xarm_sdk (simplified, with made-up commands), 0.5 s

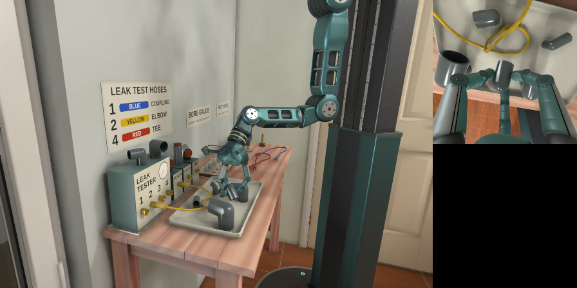R 403 21 873, 7 -2 -100, -80 -60 -5, 34, tips 0 -30 152, 19 11 150, -21 12 151. Base. Camera 648 741 1211, -26 -94 -24, -96 26 1
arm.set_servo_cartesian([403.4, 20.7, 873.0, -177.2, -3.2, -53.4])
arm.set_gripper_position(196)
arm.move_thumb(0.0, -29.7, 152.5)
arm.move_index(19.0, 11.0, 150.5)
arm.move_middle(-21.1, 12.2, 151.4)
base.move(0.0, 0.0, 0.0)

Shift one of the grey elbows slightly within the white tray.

arm.set_servo_cartesian([395.3, 18.4, 873.3, -174.3, -22.9, -48.4])
arm.set_gripper_position(109)
arm.move_thumb(0.0, -9.7, 144.4)
arm.move_index(10.9, -0.1, 145.4)
arm.move_middle(-7.0, -1.9, 142.4)
